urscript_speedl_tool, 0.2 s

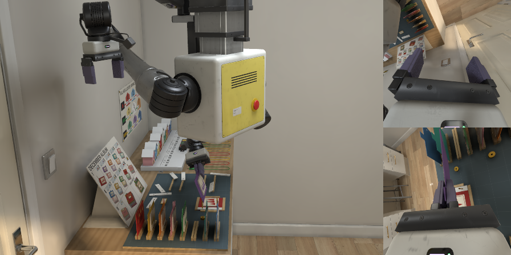R 12 681 1680, 10 64 -76, -93 32 15, 5. L -258 184 1221, 3 100 -1, -62 1 -78, 94. Base. Camera 855, -1 27 96, 100 3 0

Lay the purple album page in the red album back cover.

speedl(in_tool([-0.083, 0.009, -0.035, 0.61, -0.15, 0.97]), a=5) # right
rq_move(255) # right
speedl(in_tool([0.000, 0.000, 0.000, 0.00, 0.00, 0.00]), a=5) # left
rq_move(0) # left
set_base([0.000, 0.000, 0.00])
